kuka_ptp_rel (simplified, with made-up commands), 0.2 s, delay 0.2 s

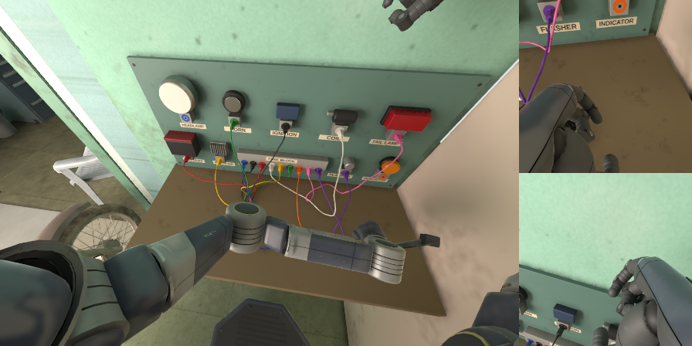R joints 36 105 -30 83 78 -98 55, 508 -129 589, 17 52 -84, 98 -1 19, 24, tips 16 19 106, 16 74 108, 6 43 74, -10 40 66, -22 39 60. L joints -38 57 -72 59 14 -71 123, 373 -330 61, -1 -54 -84, -98 -18 13, 25, tips 16 -19 107, 16 -75 108, 6 -43 74, -10 -40 66, -21 -39 60. Torso joints 637. Base. Camera 110 9 654, 64 10 -76, 15 -99 0

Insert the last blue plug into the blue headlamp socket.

R: GRIP(24.9)
L: PTP_REL {A1 2.76, A2 -2.44, A3 -2.33, A4 2.05, A5 -3.66, A6 1.48, A7 -0.27}
L: GRIP(24.6)
